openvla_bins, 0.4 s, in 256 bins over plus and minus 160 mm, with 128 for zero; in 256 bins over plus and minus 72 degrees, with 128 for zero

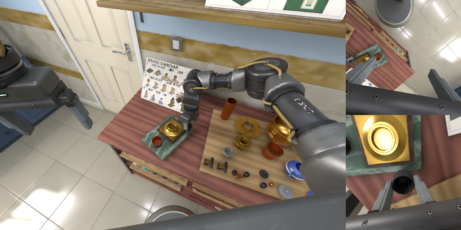R 87 56 762, 1 64 76, 59 -62 52, 42. L -242 23 287, 0 64 77, -99 10 -9, 110. Camera 1536, 0 -64 -77

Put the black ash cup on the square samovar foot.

75 120 146 128 126 125 86 128 128 128 128 128 128 255
